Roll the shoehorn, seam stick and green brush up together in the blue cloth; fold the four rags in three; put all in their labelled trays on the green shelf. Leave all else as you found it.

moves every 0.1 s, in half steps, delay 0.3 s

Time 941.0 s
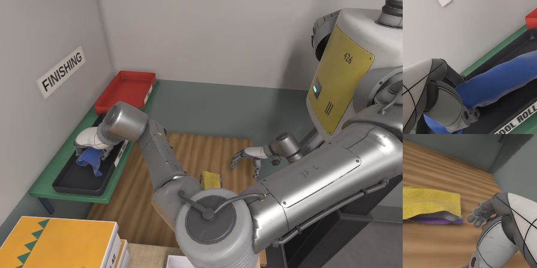C541 R557693414485598487415494552084t510501634i525601635m507601636r489601632e658634458 L430626371488599510597513479005t517459633i525436635m507439635r488443631e512574287

Lt500494498
Lt500493498i499506498m500502499
Lt500493498m500502499
Lt500494498
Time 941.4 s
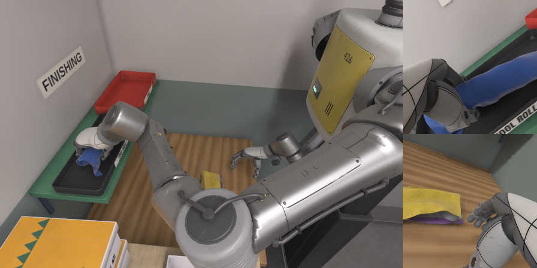C541 R557693414485598487415494552084t510501634i525601635m507601636r489601632e658634458 L430626371488599510597513479005t517459634i525437636m507440635r488443631e512574287

Lt500494498
Lt500494498
Lt500494498
Lt500494499
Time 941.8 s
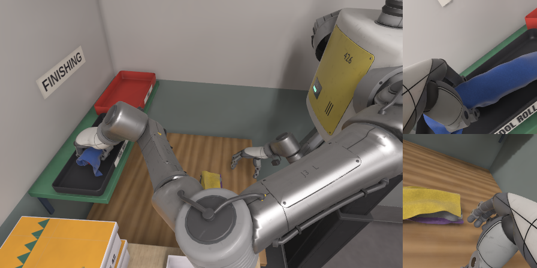C541 R557693414485598487415494552084t510501634i525601635m507601636r489601632e658634458 L430626371488599510597513479004t517459633i525438635m507441635r489444631e512574287

Lt500494499
Lt500494498
Lt500493498
Lt500493498
Lt500493498
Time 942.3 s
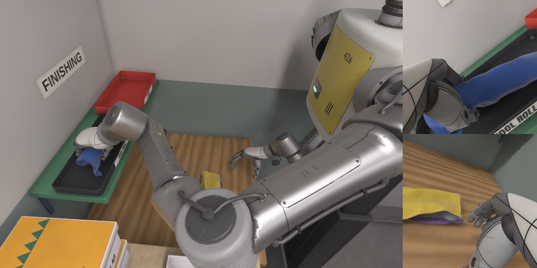C541 R557693414485598487415494552084t510501634i525601635m507601636r489601632e658634458 L430626371488599510597513479004t517459634i525438635m507441635r489444631e512574287

Lt500493498
Lt500493498
Lt500493498
Lt500493498
Lt500493498
Lt500493498
Lt500493498
Lt500493498
Lt500493498
Lt500493498
Lt500493498
Lt500493498
Lt500493498
Lt500493498
Lt500493498
Lt500493498
Lt500493498
Lt500493498
Lt500493498
Lt500493498
Lt500493498
Lt500493498
Lt500493498
Lt500493498
Lt500493498
Lt500493498
Lt500494498
Lt500494498
